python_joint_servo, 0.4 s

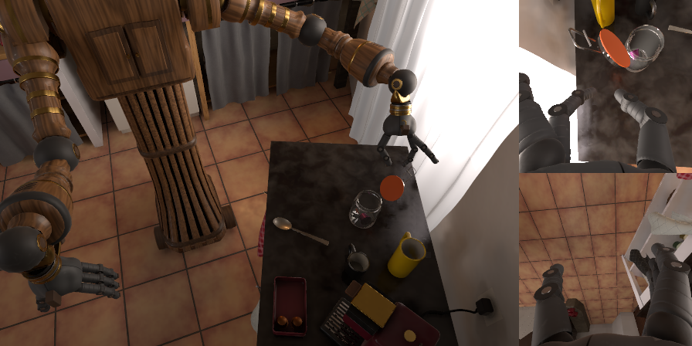R joints 53 0 62 0 -115 -90, 699 -237 1114, 0 0 -100, 0 100 0, 126, tips 0 -75 145, 23 74 147, 0 74 147, -23 74 147. L joints 9 63 67 83 -62 31, 562 672 1049, 53 -14 -83, -49 -86 -17, 27, tips 0 23 145, 23 -102 129, 0 -22 147, -23 -102 129. Torso joints 907. Camera 1067 69 1870, -58 18 -79, 32 95 -2
right.servo_j([0.932, 0.001, 1.078, 0.001, -2.010, -1.571])
right.gripper.move(0.126)
right.move_thumb(0.000, -0.075, 0.145)
right.move_index(0.023, 0.074, 0.147)
right.move_middle(0.000, 0.074, 0.147)
right.move_ring(-0.023, 0.074, 0.147)
left.servo_j([0.164, 1.108, 1.166, 1.448, -1.079, 0.549])
left.gripper.move(0.027)
left.move_thumb(0.000, 0.023, 0.145)
left.move_index(0.023, -0.102, 0.129)
left.move_middle(0.000, -0.022, 0.147)
left.move_ring(-0.023, -0.102, 0.129)
torso.move(0.907)

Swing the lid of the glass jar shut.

right.servo_j([0.933, 0.001, 1.075, 0.001, -2.009, -1.571])
left.servo_j([0.066, 1.116, 1.131, 1.703, -0.847, 0.219])
left.move_ring(-0.023, -0.103, 0.129)
